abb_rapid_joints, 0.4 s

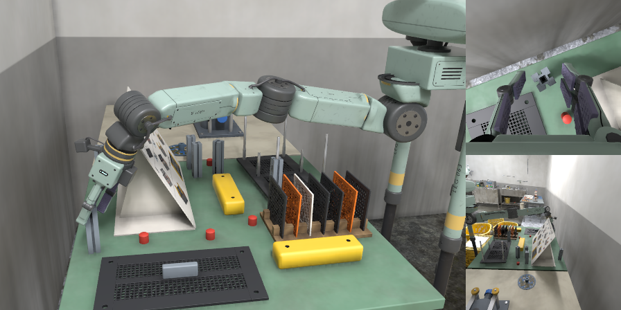R joints 3 101 -102 37 -96 76 57, 1009 140 102, 43 -17 -88, -36 -93 0, 57. Torso joints 600. Base. Camera 898 1018 549, -20 -91 -35, -98 21 2
MoveAbsJ [3.4,101.2,-102.4,37.4,-96.4,75.5,57.0], vmax, fine, tool0;
g_MoveTo 56.5;
Set_torso [599.6];
Set_base [0.0,0.0,0.0];

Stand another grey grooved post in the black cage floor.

MoveAbsJ [3.7,100.6,-102.6,38.0,-96.7,74.9,57.6], vmax, fine, tool0;
Set_base [0.1,0.0,0.0];
